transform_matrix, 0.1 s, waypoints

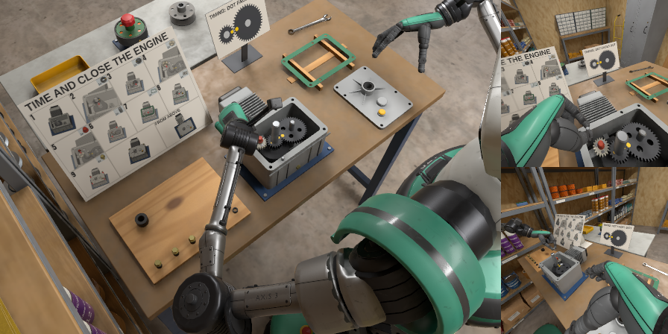R 370 -306 1128, -30 64 -71, 91 42 0, 96, tips 15 -12 123, 21 106 124, 4 106 125, -13 107 122, -28 104 102. L 493 75 1048, 1 -47 -88, -100 6 -4, 0, tips 15 -38 124, 16 -56 125, 6 -45 62, -10 -42 56, -22 -42 51. Base. Camera 5 471 1926, 39 -32 -87, -63 -78 0
right matrix: -0.295 0.907 -0.301 0.370 0.642 0.421 0.641 -0.306 0.708 -0.004 -0.706 1.128; gripper: 0.096; thumb: 0.015 -0.012 0.123; index: 0.021 0.106 0.124; middle: 0.004 0.106 0.125; ring: -0.013 0.107 0.122; little: -0.028 0.104 0.102
left matrix: -0.074 -0.997 0.007 0.493 -0.880 0.062 -0.471 0.075 0.469 -0.041 -0.882 1.048; gripper: 0.000; thumb: 0.015 -0.038 0.124; index: 0.016 -0.056 0.125; middle: 0.006 -0.045 0.062; ring: -0.010 -0.042 0.056; little: -0.022 -0.042 0.051
base: 0.000 0.000 0.000

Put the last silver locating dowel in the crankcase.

right matrix: -0.290 0.908 -0.301 0.369 0.643 0.418 0.642 -0.305 0.709 -0.008 -0.705 1.129
left matrix: -0.077 -0.997 0.017 0.521 -0.879 0.060 -0.473 -0.006 0.471 -0.051 -0.881 1.045; thumb: 0.016 -0.047 0.121; index: 0.017 -0.048 0.122; ring: -0.011 -0.042 0.056; little: -0.021 -0.041 0.052
base: 0.000 0.000 0.001
